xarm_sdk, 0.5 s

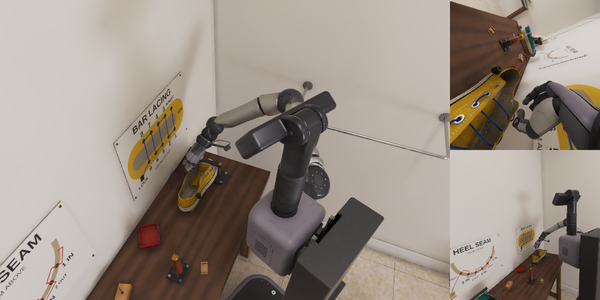R 498 -46 141, 27 23 -94, -26 95 16, 5, tips 15 27 91, 15 52 92, 5 37 62, -8 34 55. Base. Camera -161 426 1098, 48 -49 -73, -71 -71 0
arm.set_servo_cartesian([498.5, -45.7, 140.9, 170.6, 18.5, -168.0])
arm.set_gripper_position(53)
arm.move_thumb(14.6, 26.7, 90.6)
arm.move_index(14.8, 52.0, 91.9)
arm.move_middle(5.1, 36.6, 62.3)
arm.move_ring(-8.2, 33.5, 55.3)
base.move(0.0, 0.0, 0.0)

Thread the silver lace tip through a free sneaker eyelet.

arm.set_servo_cartesian([492.9, -36.4, 127.6, 179.6, -1.0, -167.6])
arm.move_thumb(14.7, 26.7, 90.6)
arm.move_index(14.6, 51.8, 91.9)
arm.move_middle(4.7, 36.1, 62.2)
arm.move_ring(-8.1, 33.5, 55.4)
base.move(-0.2, -0.1, 0.0)
